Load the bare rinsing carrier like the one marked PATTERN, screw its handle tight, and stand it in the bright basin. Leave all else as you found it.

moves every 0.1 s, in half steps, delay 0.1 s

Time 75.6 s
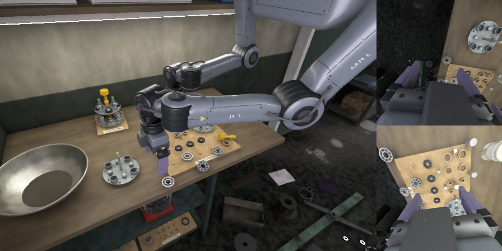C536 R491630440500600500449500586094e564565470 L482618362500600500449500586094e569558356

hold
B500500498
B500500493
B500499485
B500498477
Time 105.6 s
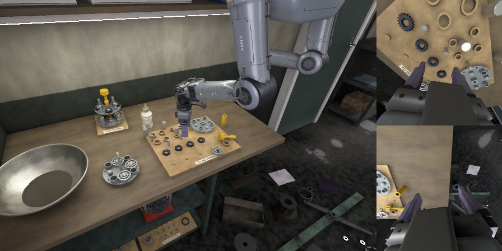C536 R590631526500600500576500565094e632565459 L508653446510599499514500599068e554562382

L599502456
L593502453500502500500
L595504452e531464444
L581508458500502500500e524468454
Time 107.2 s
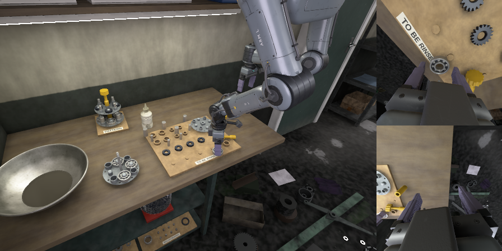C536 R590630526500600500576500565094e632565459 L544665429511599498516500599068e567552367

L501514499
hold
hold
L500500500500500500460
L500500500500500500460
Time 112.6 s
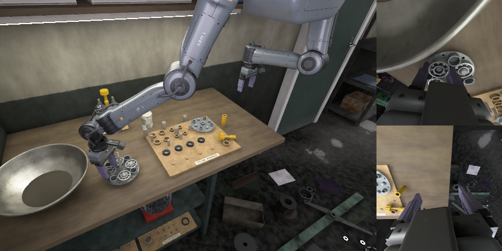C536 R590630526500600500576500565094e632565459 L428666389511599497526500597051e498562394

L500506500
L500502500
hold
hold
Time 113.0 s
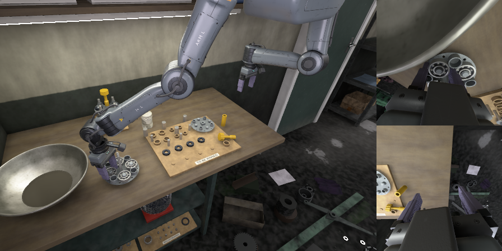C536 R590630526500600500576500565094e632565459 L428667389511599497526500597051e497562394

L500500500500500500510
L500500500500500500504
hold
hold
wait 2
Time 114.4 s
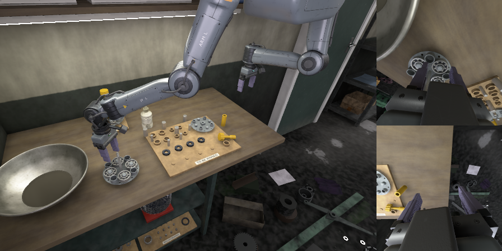C536 R590631526500600500576500565094e632565459 L426657408509600497527500596055e502564399

L521484605503504506500
L533486602503504506500
L545490598502504504500
L555492593502502504500
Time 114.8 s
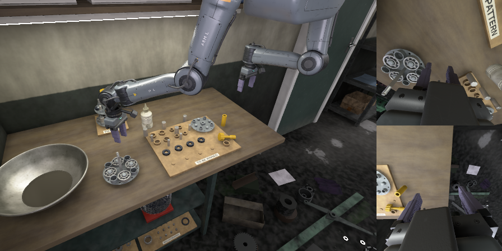C536 R590631526500600500576500565094e632565459 L431653432505600499530500595039e508565406

L565496586502502504500
L572500579502504504500
L568502565502504504500
L555504549
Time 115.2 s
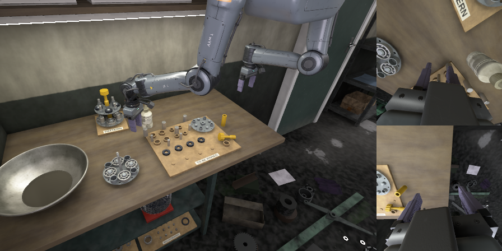C536 R590631526500600500576500565094e632565459 L446653450501600499533500595039e517566409

L535504527
L514500511
hold
hold
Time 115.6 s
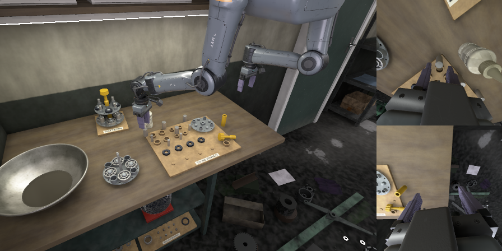C536 R590631526500600500576500565094e632565459 L452653456500600500533500594039e522566409

L500502500
L499514501
L499536501
L499544501501500501500
L500540500
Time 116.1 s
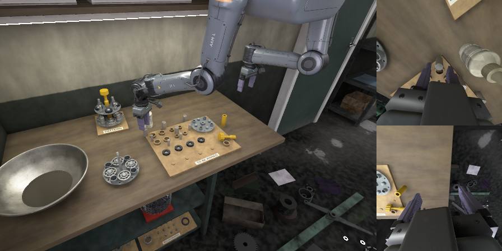C536 R590631526500600500576500565094e632565459 L452657456501600500533500594039e521566411

L501528499
hold
hold
L500500500500500500461
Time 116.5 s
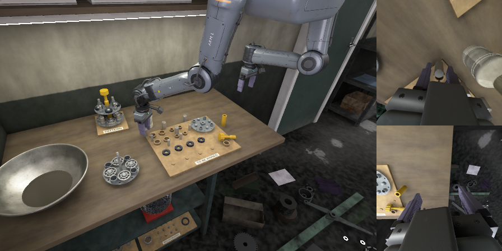C536 R590630526500600500576500565094e632565459 L452663456500600500533500594039e519565413

hold
hold
hold
hold
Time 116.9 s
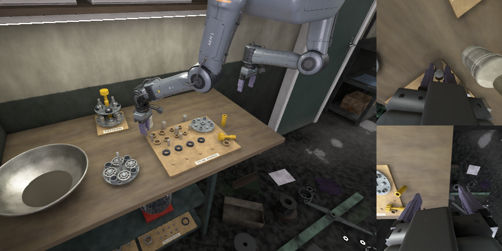C536 R590630526500600500576500565094e632565459 L452663456500600500533500594023e519565413

hold
L500498500
L500482500
L498466496
L492464476
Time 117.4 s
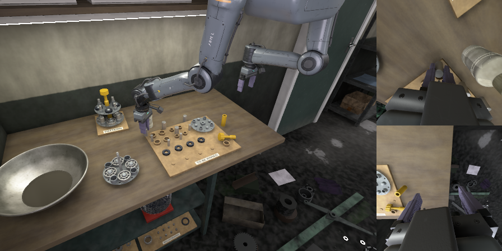C536 R590631526500600500576500565094e632565459 L452662456500600500533500594022e520566412

L484468450500498500500
L478474421500496500500
L473482406500494500500
L473490400500494500500
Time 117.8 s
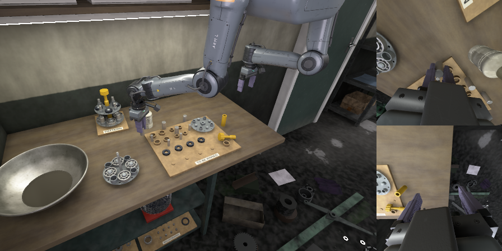C536 R590630526500600500576500565094e632565459 L449654445500600500531500595022e524567406

L472496399499494501500
L473500400
L472504405500496500500
L479506423499494499500
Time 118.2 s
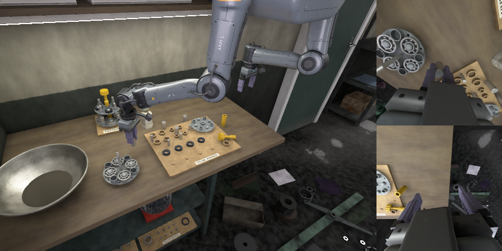C536 R590630526500600500576500565094e632565459 L443653423499600500528500596022e526567400

L486506445
L494504472
L497502492
hold
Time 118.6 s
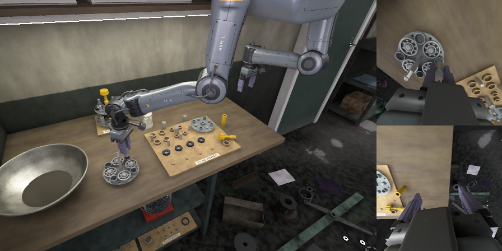C536 R590631526500600500576500565094e632565459 L440655410500600500525500597022e524567399

hold
L499506501501500501500
L499514501
L501518501
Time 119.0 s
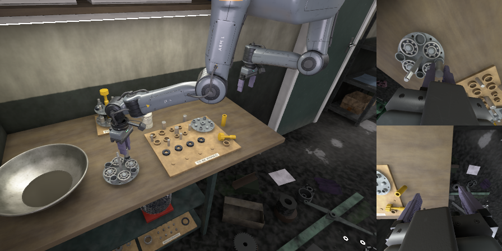C536 R590631526500600500576500565094e632565459 L440656410500600500525500597022e523567399

L500518500
L497518500
L500516500
L500512500
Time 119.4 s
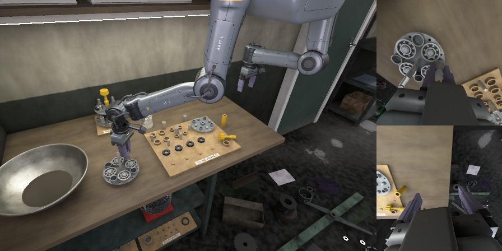C536 R590630526500600500576500565094e632565459 L440660410500600500525500597022e522567399

L500510500
L500506500
hold
hold
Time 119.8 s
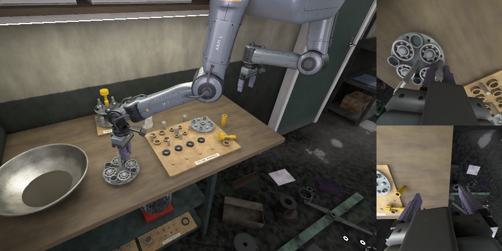C536 R590630526500600500576500565094e632565459 L440662410500600500525500597022e521567399

L500500500500500500510
hold
hold
hold
L500496500
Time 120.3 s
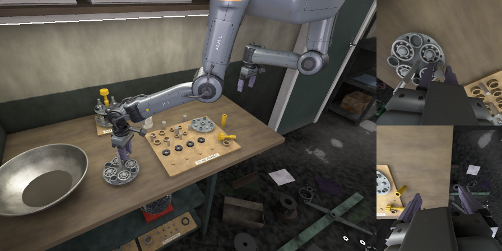C536 R590630526500600500576500565094e632565459 L440662410500600500525500597032e521567399

L500480500
L503464503
L512464517
L521470536500502500507
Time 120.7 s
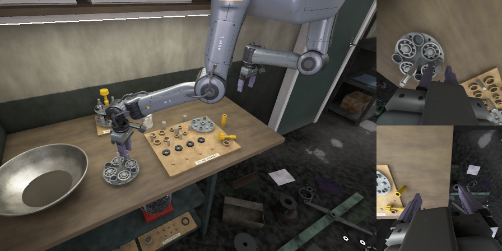C536 R590631526500600500576500565094e632565459 L440657411499600500525500597032e523567399

L533478561
L546484582500502500500
L552488593500504500500
L555494593
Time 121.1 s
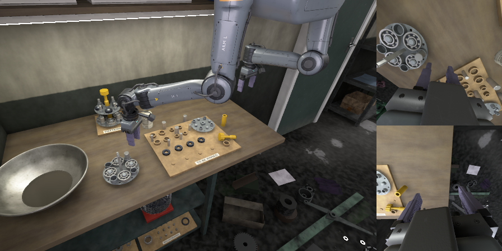C536 R590631526500600500576500565094e632565459 L448652426499600500527500596039e529567399

L554496595501504499500
L552498593501504499500
L552500593500504500500
L552502593500504500500
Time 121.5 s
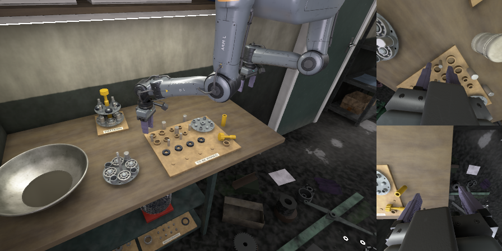C536 R590631526500600500576500565094e632565459 L460651447500600500530500595039e532567401

L552506593
L549506591501504499500
L542506572
L530506553500502500500
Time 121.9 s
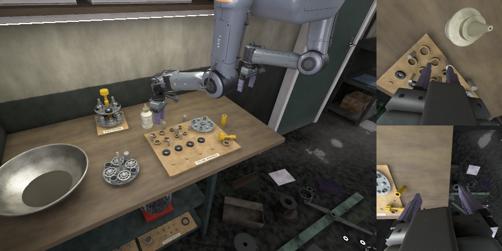C536 R590630526500600500576500565094e632565459 L471652467500600500532500595039e531567407

L516504526
hold
hold
L500500500
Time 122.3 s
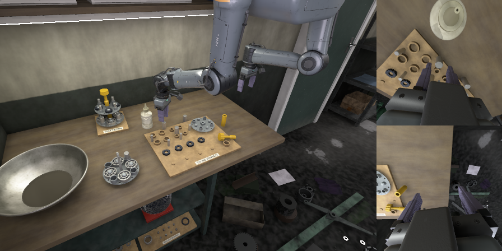C536 R590631526500600500576500565094e632565459 L474653472500600500533500594039e530566410

hold
hold
L499500501
hold
L500500500
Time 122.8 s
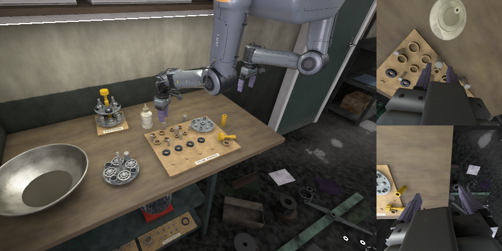C536 R590631526500600500576500565094e632565459 L474653472500600500533500594039e530566411

hold
hold
L500524500
L500546497
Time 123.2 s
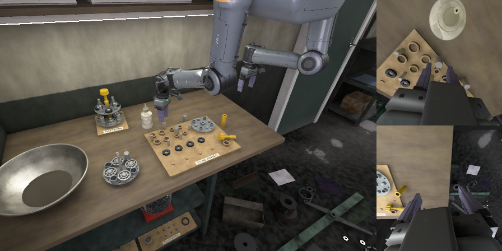C536 R590630526500600500576500565094e632565459 L474654472500600500533500594039e530566411

L501544499
L500534500
L500518500
hold
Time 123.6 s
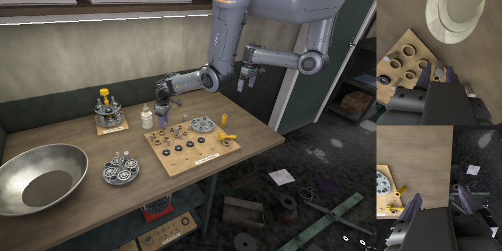C536 R590630526500600500576500565094e632565459 L474663472500600500533500594039e529566415

hold
L501500501500500500461
hold
hold
hold
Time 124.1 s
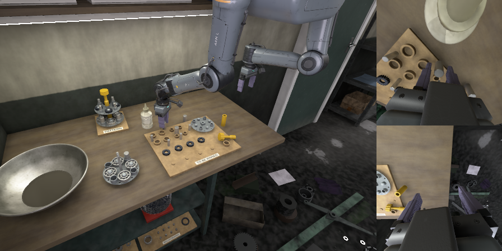C536 R590630526500600500576500565094e632565459 L474663472500600500533500594039e529565415

hold
hold
L500490500
L499474499
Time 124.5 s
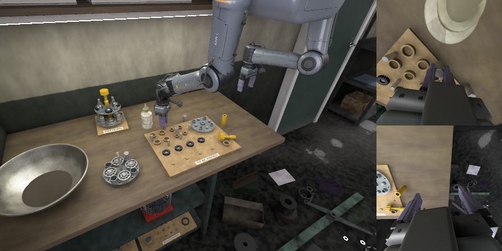C536 R590631526500600500576500565094e632565459 L474663472500600500533500594022e529565415

L494460483
L486454459
L480460434499498499500
L473468414499496499500
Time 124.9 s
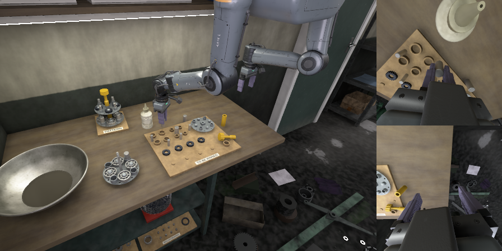C536 R590630526500600500576500565094e632565459 L473655468500600500533500595022e531567409

L470478403500496500500
L470486398
L470490400500498500500
L470492400500496500500
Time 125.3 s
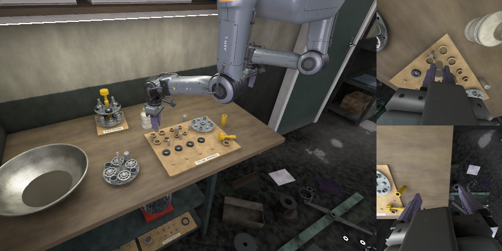C536 R590631526500600500576500565094e632565459 L467650447500600500530500595022e537567398

L469496399
L470500398499498501500
L469504399499496501500
L469508399
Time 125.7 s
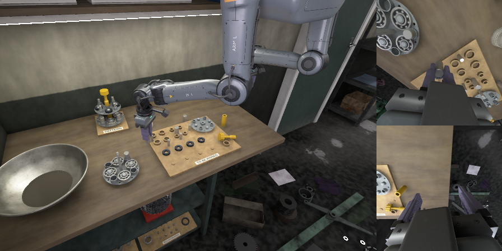C536 R590630526500600500576500565094e632565459 L461649425500600500528500596022e541566395

L469510402500496500500
L470514403
L475518416
L480518434499498501500
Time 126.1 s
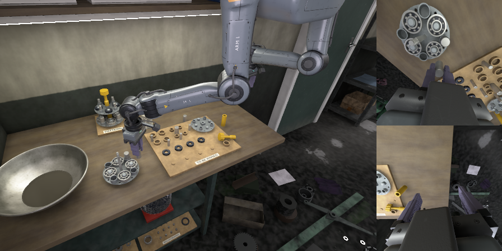C536 R590630526500600500576500565094e632565459 L454652402500600501526499597022e539567397

L488514461
L495506485
hold
hold
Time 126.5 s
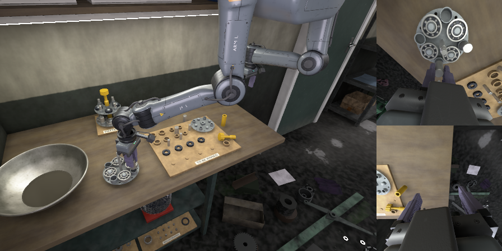C536 R590630526500600500576500565094e632565459 L451655393500600500525500597022e536567396

hold
hold
L499498499
hold
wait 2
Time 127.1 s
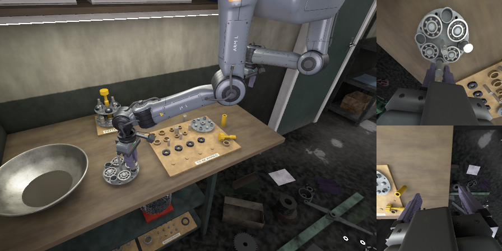C536 R590631526500600500576500565094e632565459 L451655392500600500525500597022e536567396

L500508500501500499500
L501516501
L501518501
L500520500
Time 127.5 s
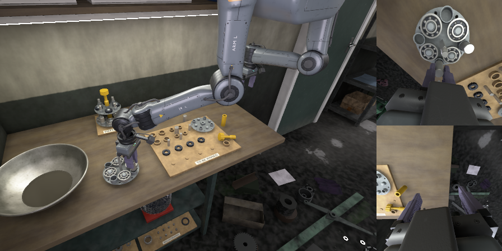C536 R590630526500600500576500565094e632565459 L451657393500600501525499597022e535567397

L499518499
L500516500
L501512501
L499510501
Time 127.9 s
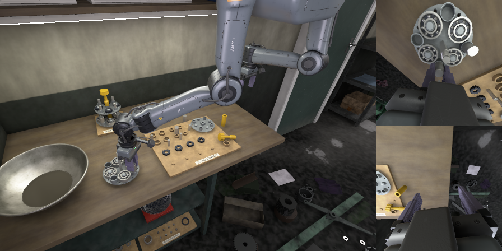C536 R590630526500600500576500565094e632565459 L451661393500600501525499597022e533567396

hold
L500500500
hold
hold
L500500500500500500510
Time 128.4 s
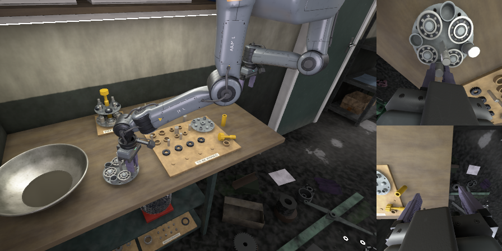C536 R590630526500600500576500565094e632565459 L451662393500600501525499597022e533567396

hold
hold
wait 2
L500500500
L500498500
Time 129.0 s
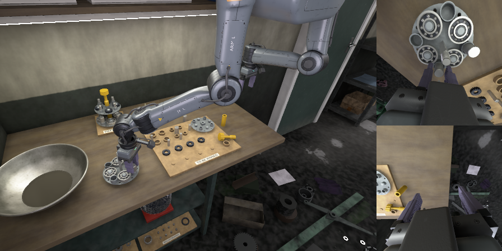C536 R590630526500600500576500565094e632565459 L451662393500600501525499597032e533567396

L500482500
L501466501
L510464515
L521470533500500500507
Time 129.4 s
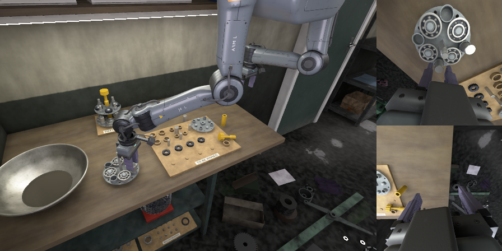C536 R590631526500600500576500565094e632565459 L452657393500600501525499597032e534567396

L536478558499502499500
L548484578499504499500
L552490588500504500500e541492500
L555494590
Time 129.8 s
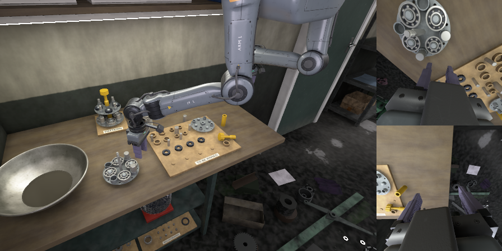C536 R590631526500600500576500565094e632565459 L460652407500600500527500596039e543566396

L554496592500502500500
L554498589500504500500
L554500589
L555500590501504499500
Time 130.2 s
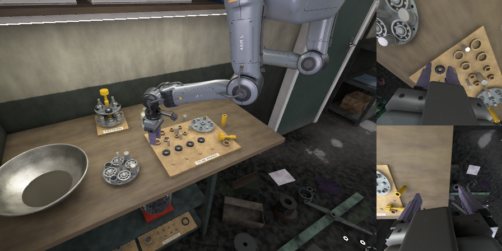C536 R590631526500600500576500565094e632565459 L472651428500600500529500596039e549565394

L555502590
L554504589500502500500
L554504589500504500500
L552506585
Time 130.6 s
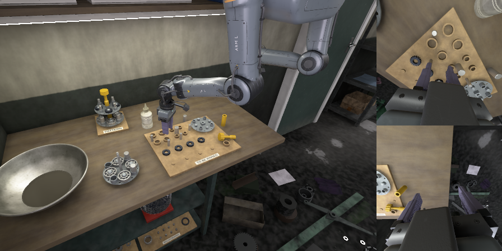C536 R590631526500600500576500565094e632565459 L484652448500600500531500595039e547565394

L542506570500502500500
L530506550500502500500
L514502526
hold
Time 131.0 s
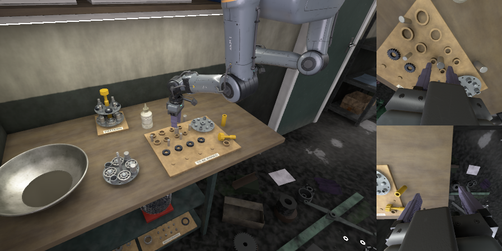C536 R590630526500600500576500565094e632565459 L492653462500600499533501594039e544566399

hold
hold
L500524500
L500546500
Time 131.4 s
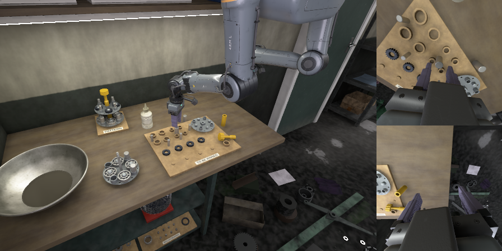C536 R590631526500600500576500565094e632565459 L492654462500600500533500594039e544566399

L501544501e499500516
L501534499e493502502
L500520497e494500497
L500504500501500499500e499500499
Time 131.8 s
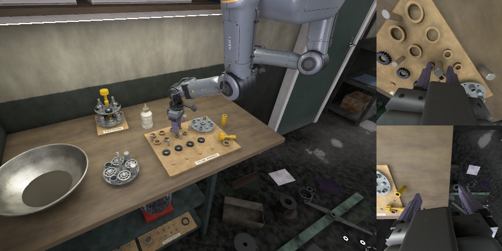C536 R590630526500600500576500565094e632565459 L492663462500600499533500595039e543566403

hold
L500500500500500500461
hold
hold
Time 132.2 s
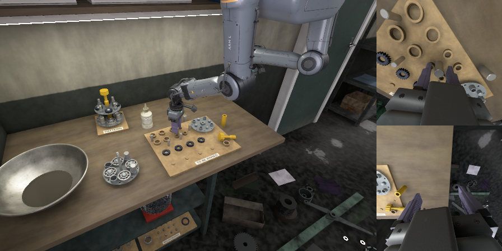C536 R590631526500600500576500565094e632565459 L492663462501600500533500594039e543566402

hold
hold
hold
L500496500
L500480500
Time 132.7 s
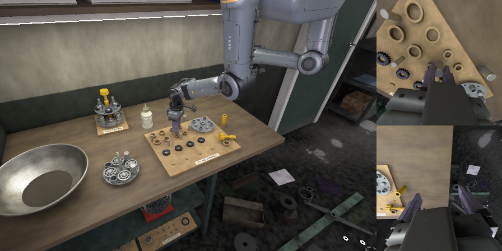C536 R590630526500600500576500565094e632565459 L492663462501600500533500595022e543566402

L497462500
L496454499
L491456492
L472466474
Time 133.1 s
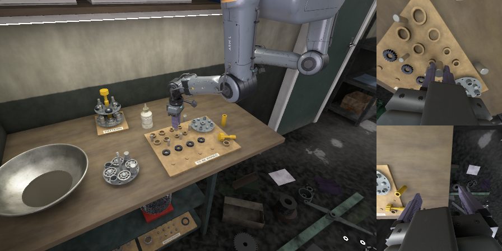C536 R590630526500600500576500565094e632565459 L492655461501600500533500595022e544566399

L451476456500498500500
L433482440
L426486433500498500500
L422490432500496500500
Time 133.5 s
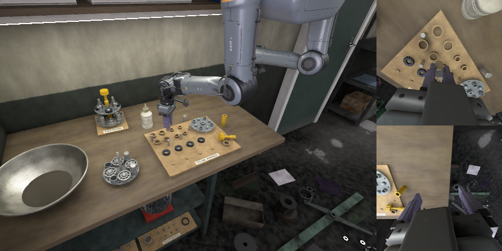C536 R590630526500600500576500565094e632565459 L480650451501600500532500595022e543566395

L422490434
L423492433500498500500
L423494430499498501500
L420494430499496501500
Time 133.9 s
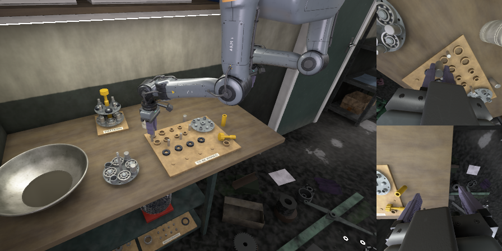C536 R590630526500600500576500565094e632565459 L463648435501600500530499596022e540567396

L420494430
L423496433500498500500
L424496431500498500500
L423496430500496500500
